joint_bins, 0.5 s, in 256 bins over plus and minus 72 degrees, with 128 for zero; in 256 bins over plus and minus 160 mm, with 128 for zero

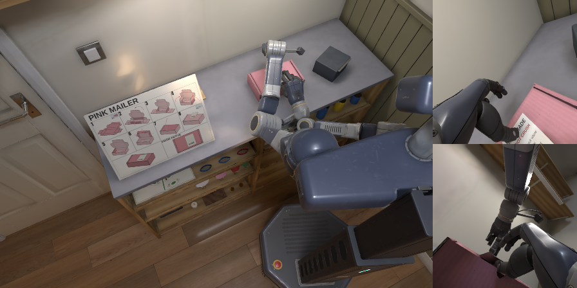R joints -15 40 -72 48 94 62 -52, 600 161 930, 92 26 -31, 29 9 95, 26, tips 15 23 125, 24 65 125, 6 65 125, -10 40 66, -21 39 59. L joints 14 55 -31 54 22 -61 6, 719 178 918, 9 -2 -100, -99 12 -10, 73, tips 15 -2 124, 23 -90 126, 6 -91 125, -10 -40 66, -22 -39 60. Torso joints 593. Base. Camera -254 442 1961, 47 1 -88, -5 -100 -4

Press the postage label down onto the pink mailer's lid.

130 127 125 131 130 129 127 74 127 132 128 128 128 128 128 128 128 128 128 128 128 128 128 128 128 128 128 128 128 128 155 128 127 128 128 128 128 128 128 128 128 128 128 128 128 128 128 128 128 128
